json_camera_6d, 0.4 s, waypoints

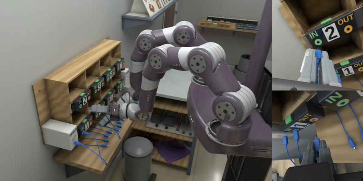R -164 166 1230, -72 69 2, 23 22 95, 12. L -182 82 1088, -97 -4 24, 23 18 96, 12. Base. Camera 902, 3 -87 -48
{"right": {"position": [-0.164, 0.166, 1.230], "rotation": [-0.649, -0.689, 0.324, 0.234, 0.225, 0.946], "gripper": 0.012}, "left": {"position": [-0.182, 0.082, 1.088], "rotation": [0.082, -0.984, 0.160, 0.234, 0.175, 0.956], "gripper": 0.012}, "base": [0.000, 0.000, 0.000]}

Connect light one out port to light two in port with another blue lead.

{"right": {"position": [-0.166, 0.167, 1.228], "rotation": [-0.648, -0.690, 0.323, 0.234, 0.224, 0.946], "gripper": 0.000}, "left": {"position": [-0.184, 0.082, 1.088], "rotation": [0.082, -0.984, 0.160, 0.234, 0.175, 0.956], "gripper": 0.000}, "base": [0.001, 0.001, 0.000]}
